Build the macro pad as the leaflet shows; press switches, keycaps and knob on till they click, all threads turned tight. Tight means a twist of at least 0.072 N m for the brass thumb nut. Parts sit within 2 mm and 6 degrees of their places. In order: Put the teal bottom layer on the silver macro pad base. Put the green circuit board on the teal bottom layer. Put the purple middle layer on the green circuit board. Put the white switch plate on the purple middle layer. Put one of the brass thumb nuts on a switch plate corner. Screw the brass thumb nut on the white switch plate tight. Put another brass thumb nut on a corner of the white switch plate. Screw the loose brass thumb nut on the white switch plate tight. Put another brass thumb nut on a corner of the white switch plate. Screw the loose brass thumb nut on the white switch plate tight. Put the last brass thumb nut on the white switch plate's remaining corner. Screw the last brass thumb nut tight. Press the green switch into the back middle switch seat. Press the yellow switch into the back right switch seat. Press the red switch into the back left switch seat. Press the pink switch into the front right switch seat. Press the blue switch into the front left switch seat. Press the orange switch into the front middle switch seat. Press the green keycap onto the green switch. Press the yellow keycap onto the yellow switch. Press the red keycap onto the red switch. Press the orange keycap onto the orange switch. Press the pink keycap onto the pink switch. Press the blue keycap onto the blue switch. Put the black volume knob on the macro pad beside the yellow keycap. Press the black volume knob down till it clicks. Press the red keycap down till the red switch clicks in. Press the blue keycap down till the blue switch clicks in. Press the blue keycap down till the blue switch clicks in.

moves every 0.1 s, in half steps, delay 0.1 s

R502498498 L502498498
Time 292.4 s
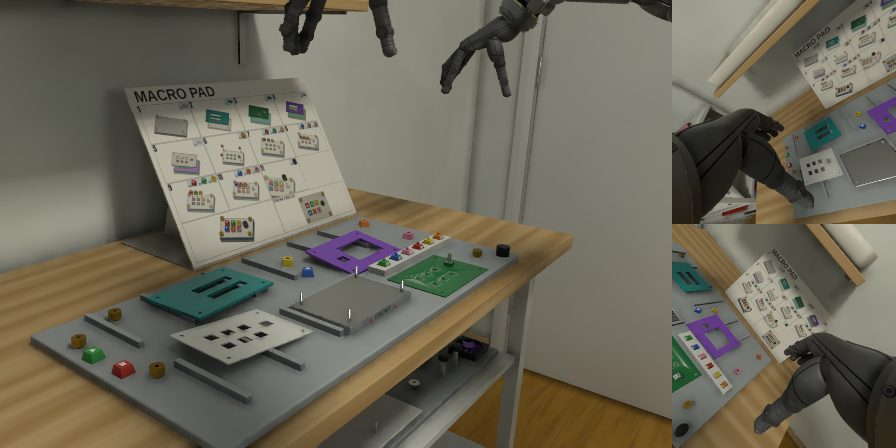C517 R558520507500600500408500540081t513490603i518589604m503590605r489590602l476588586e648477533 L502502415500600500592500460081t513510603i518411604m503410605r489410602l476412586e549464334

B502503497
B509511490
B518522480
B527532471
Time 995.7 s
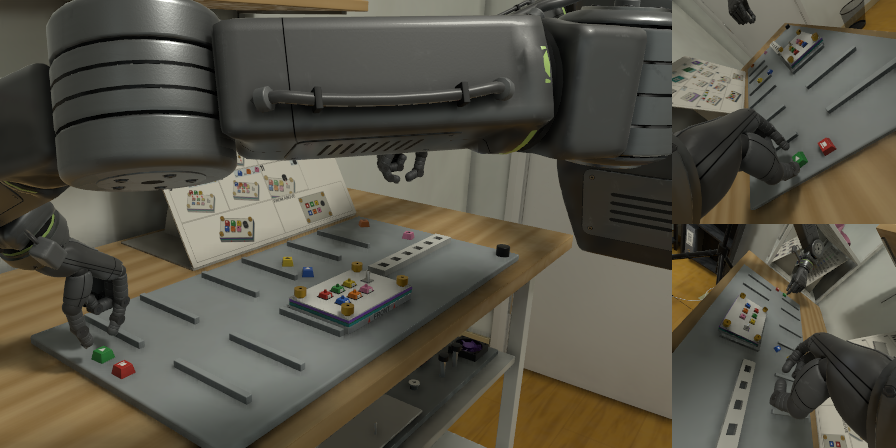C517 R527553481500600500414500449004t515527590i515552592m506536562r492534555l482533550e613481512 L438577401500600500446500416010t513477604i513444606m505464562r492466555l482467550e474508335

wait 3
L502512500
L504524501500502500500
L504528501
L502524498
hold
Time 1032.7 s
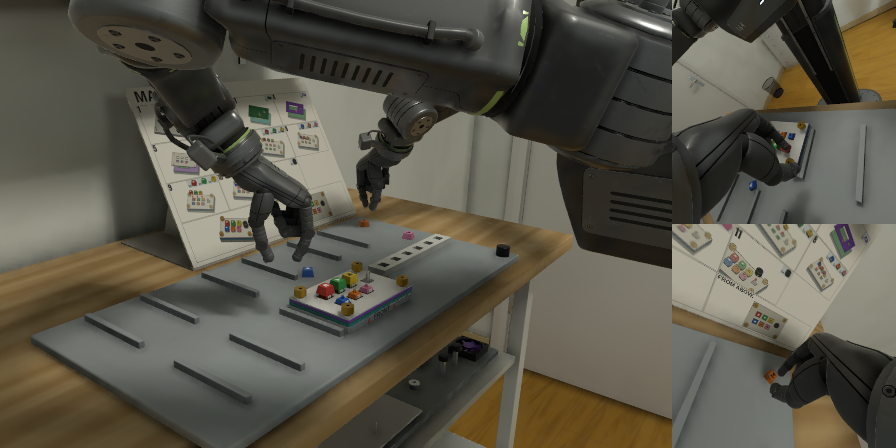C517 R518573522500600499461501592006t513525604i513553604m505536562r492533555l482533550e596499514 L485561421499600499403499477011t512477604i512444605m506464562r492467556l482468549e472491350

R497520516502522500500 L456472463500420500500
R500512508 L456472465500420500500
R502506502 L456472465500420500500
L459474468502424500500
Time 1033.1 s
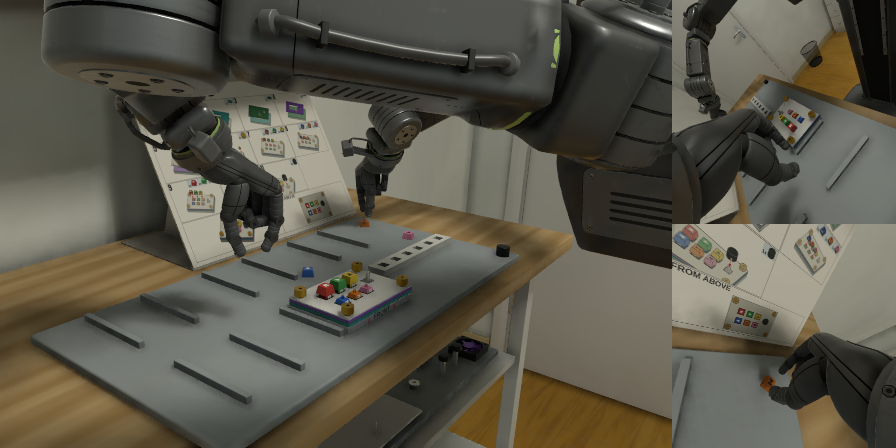C517 R517577526500600500477500597010t512523604i513555605m505536563r492534556l482533550e591501513 L477556415500600499425499434011t512477604i512444605m506464562r492467556l482467550e475494332

L463478468502430500500
L472488476500444500500
L481498482500460498500
L489504492
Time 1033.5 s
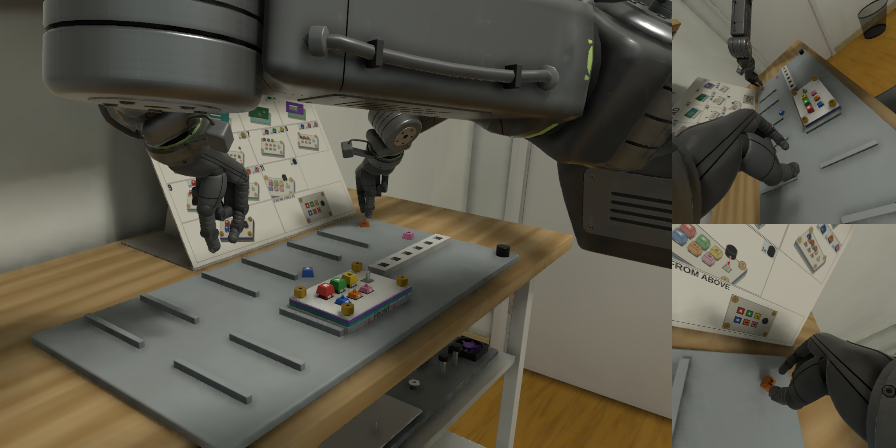C517 R517577526500600500477500597010t512523604i513555605m505536563r492534556l482533550e591501513 L470553410500600500458500409011t512477604i512444605m506464562r492467556l482467550e480496320

L497504495500492500500
hold
hold
hold
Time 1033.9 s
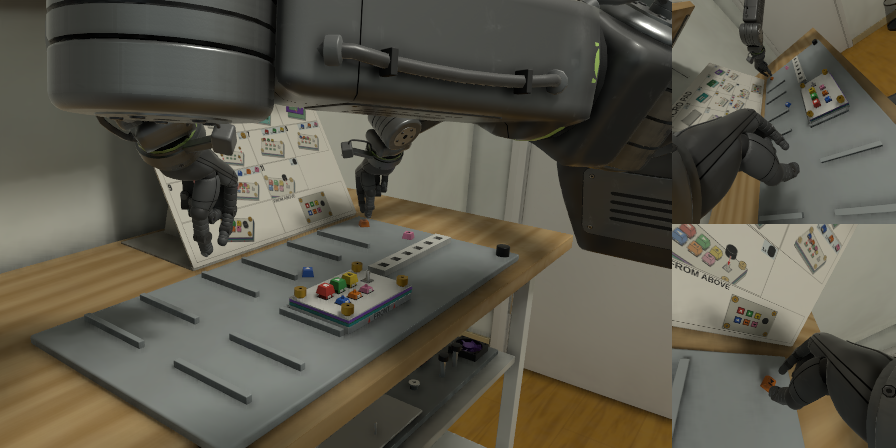C517 R517577526500600500477500597010t512523604i513555605m505536563r492534556l482533550e591501513 L468553409500600500467500406011t512477604i512444605m506464562r492467556l482467550e481496318

hold
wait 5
R500512500500502500500
R500524500498504500500
R500528500
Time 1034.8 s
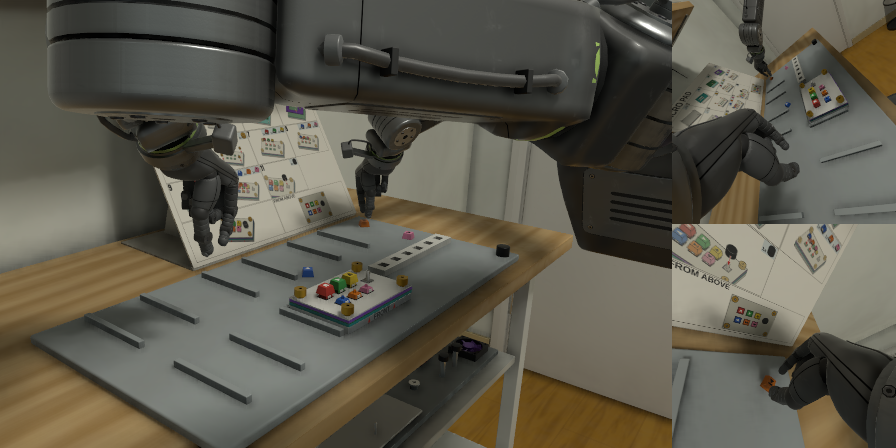C517 R517578526500600500478500597010t512523604i513555605m505536563r492534556l482533550e591502513 L468553409500600500467500406011t512477604i512444605m506464562r492467556l482467550e481496318

R502522500
R502514498
hold
hold
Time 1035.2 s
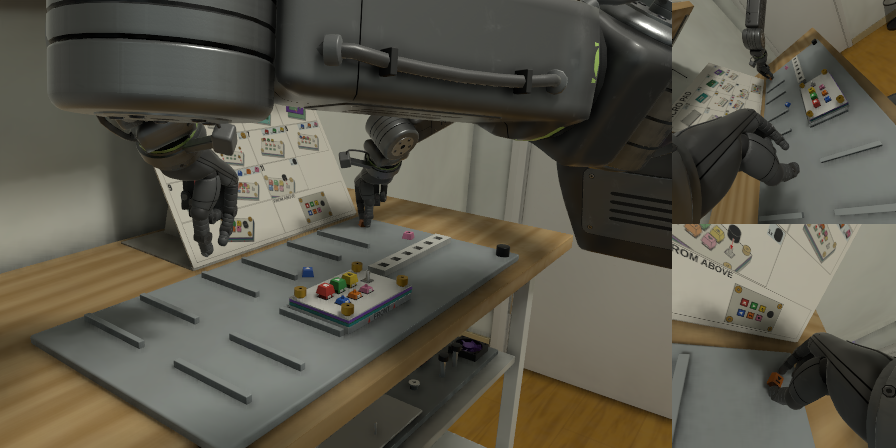C517 R517582526500600499479501598010t512523604i513555605m505536563r492534556l482533550e590504513 L468554409500600500467500406011t512477604i512444605m506464562r492467556l482467550e481496318

hold
Rt500504500i500496500
R502500500
Ri500495500
Rt500503501i501494500
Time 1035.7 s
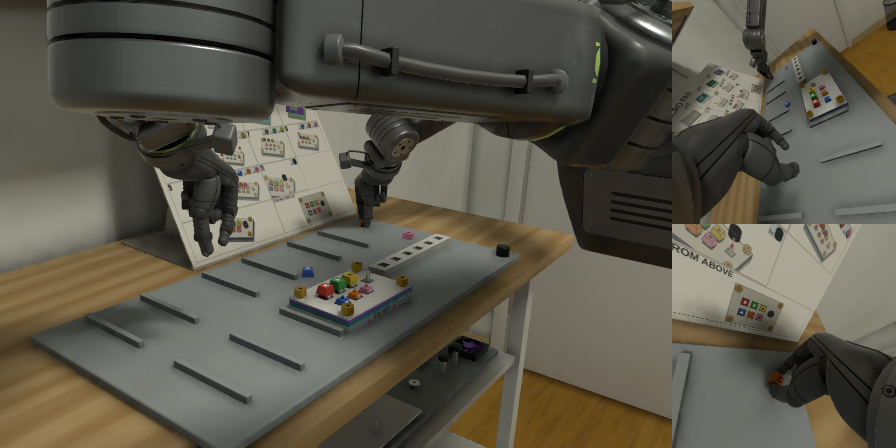C517 R517582526500600499479501598006t512526604i513554606m505536563r492534556l482533550e590504513 L468553409500600500467500406011t512477604i512444605m506464562r492467556l482467550e481496318

Rt500503501i501494500
Rt500504500i501492499
Rt501502499i501495498
Rt501507498i502491497m500500499r500500499l500500499
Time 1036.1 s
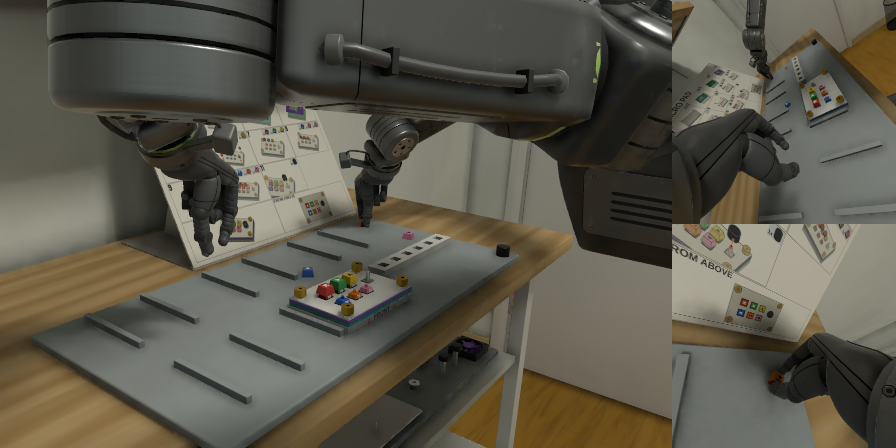C517 R517582526500600500479500598004t512528605i513552607m505536563r492534556l482533550e590504513 L468553409500600500467500406011t512477604i512444605m506464562r492467556l482467550e481496318

Rt501511496i502487495m501500497r500500497l500500498
Rt501513495i502485495
Rt501513496m500500497l501500498
Rm500500497r500500498l501500498
